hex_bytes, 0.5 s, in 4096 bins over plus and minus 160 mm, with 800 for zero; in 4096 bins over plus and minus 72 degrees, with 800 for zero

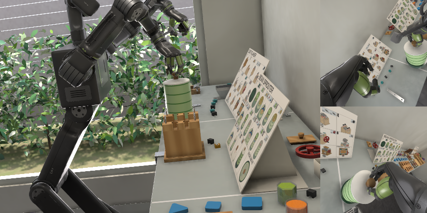R 24 329 1777, 0 100 0, 66 0 -75, 26, tips 15 25 124, 25 66 126, 5 66 125, -10 42 56, -22 42 51. L 70 208 2019, -1 100 0, -84 -1 55, 14, tips 17 -27 106, 17 -67 107, 7 -43 74, -10 -40 66, -21 -39 59. Base. Camera 583, -3 26 97, 99 13 0

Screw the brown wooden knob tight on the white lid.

80480D7FE8068003BA90A7FE7AA8037F48677FA8038618038037DE8558027F28558058017FE800800800DB2800800800800800800800800800800800800800800800800800800
